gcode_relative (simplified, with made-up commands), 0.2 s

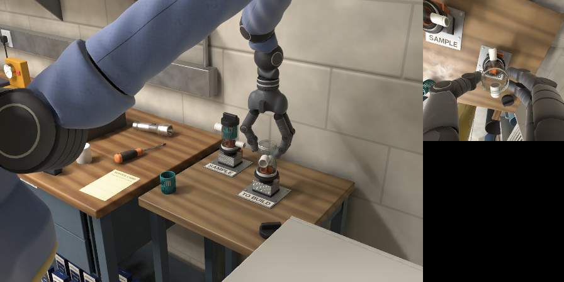R 617 -595 149, -1 -1 -100, -28 -96 2, 47, tips 0 -34 176, 15 35 178, -15 36 178. Camera -562 -653 726, 89 16 -43, 17 -98 -2

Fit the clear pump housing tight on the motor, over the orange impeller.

G91 G1 X0.0 Y-1.3 Z-0.8 A0.0 B0.0 C-21.3 S32.0
